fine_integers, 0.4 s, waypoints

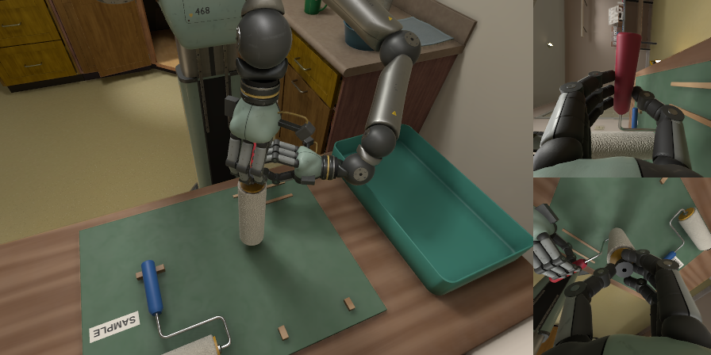R 567 -81 249, 9 -9 -99, 69 -71 13, 20, tips 0 -17 145, 23 8 144, 0 21 147, -23 8 144. L 443 -20 126, -45 -89 -5, 3 4 -100, 21, tips 0 22 144, 23 -17 146, 0 -17 146, -23 -17 146. Base. Camera 949 -224 677, -62 27 -74, 37 93 3
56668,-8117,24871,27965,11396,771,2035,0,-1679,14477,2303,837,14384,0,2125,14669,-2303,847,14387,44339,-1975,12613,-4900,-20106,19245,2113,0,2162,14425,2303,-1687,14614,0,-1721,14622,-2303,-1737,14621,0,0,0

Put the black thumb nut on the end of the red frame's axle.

56692,-8122,23820,28029,11427,646,621,0,-604,14064,2303,963,14450,0,431,14040,-2303,815,14373,44405,-1979,12597,-4788,-20068,19160,679,0,-946,12825,2303,113,13830,0,113,13880,-2303,164,13838,10,31,5
